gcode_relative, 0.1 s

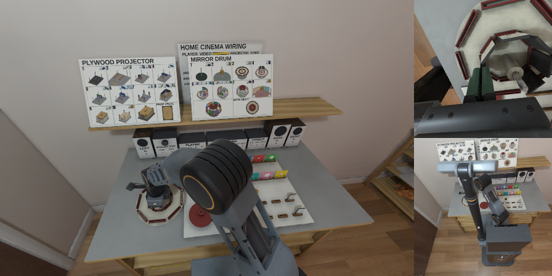R 380 329 115, 0 14 -99, 100 0 0, 3. Base. Head -6 39. Camera 25 158 740, 77 -8 -63, -10 -100 0

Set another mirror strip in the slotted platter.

G91 G1 X-0.3 Y0.1 Z-1.5 A0.0 B0.0 C0.0 S0.0
